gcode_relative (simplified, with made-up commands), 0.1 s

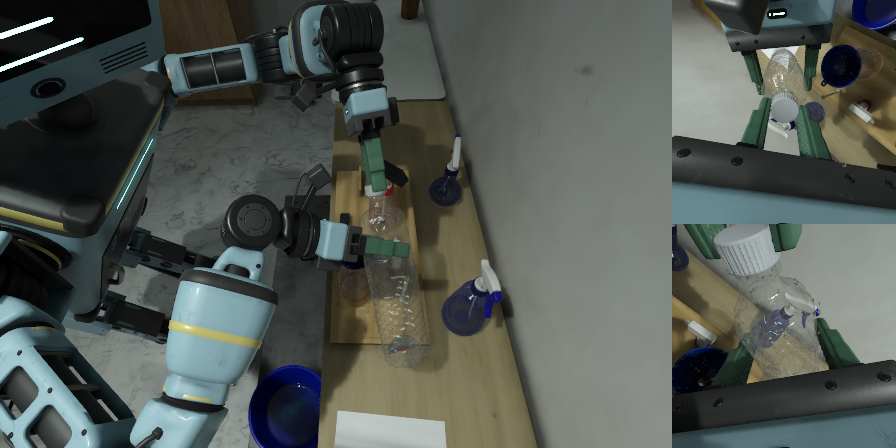R 618 -140 266, 89 13 -43, 42 -60 69, 67. L 600 -74 336, 18 -68 -72, -12 71 -70, 30. Base. Camera 571 -426 720, -6 58 -81, 100 3 -5

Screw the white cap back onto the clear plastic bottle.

T1 G91 G1 X0.0 Y0.0 Z0.0 A0.0 B0.0 C0.0 S62.1
T2 G91 G1 X0.0 Y0.0 Z0.0 A0.0 B0.0 C0.0 S0.0
